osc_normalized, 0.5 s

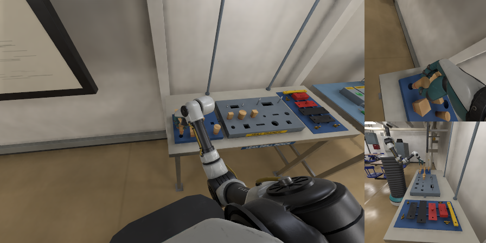R 501 -212 97, 1 0 -100, 88 47 0, 23, tips 15 27 124, 24 64 126, 7 65 125, -10 40 58, -21 41 53. Base. Head -23 49. Camera 64 -34 672, 61 -25 -75, -39 -92 0

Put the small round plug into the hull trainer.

[-0.019, -0.694, 0.266, 0.005, 0.008, -0.001, 0.82, 0.000, 0.000, 0.000, 0.000, 0.000, 0.000, 0.000, 0.000, 0.000, 0.001, 0.005, -0.006, -0.002, 0.006, -0.011, 0.000, 0.000, 0.000, 0.000, 0.000]
